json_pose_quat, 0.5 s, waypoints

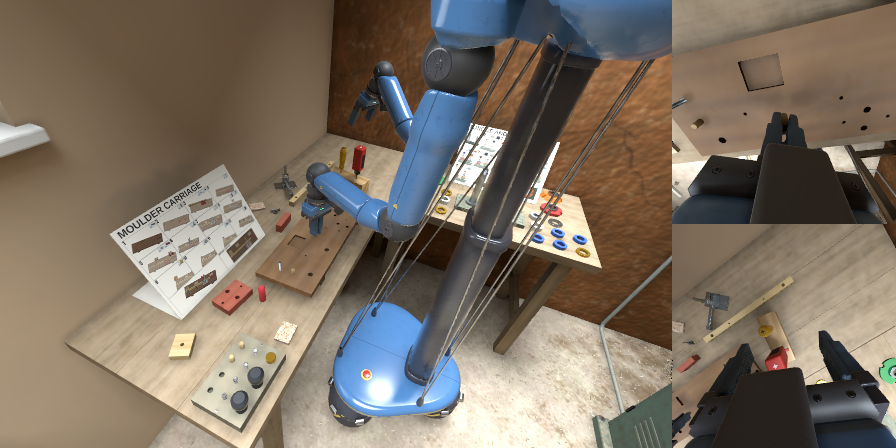R 441 -445 322, 34 -15 -93, -41 -91 0, 94. L 393 64 99, 0 1 -100, -36 -93 -1, 10. Base. Camera 43 832 814, 26 -73 -63, -92 -40 8
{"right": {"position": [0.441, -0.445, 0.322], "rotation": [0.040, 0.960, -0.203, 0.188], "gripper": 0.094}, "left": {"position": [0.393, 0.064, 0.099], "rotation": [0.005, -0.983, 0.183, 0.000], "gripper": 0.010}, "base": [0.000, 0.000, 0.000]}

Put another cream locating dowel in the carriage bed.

{"right": {"position": [0.441, -0.446, 0.322]}, "left": {"position": [0.394, -0.085, 0.095], "rotation": [-0.001, -0.941, 0.338, -0.002], "gripper": 0.000}}
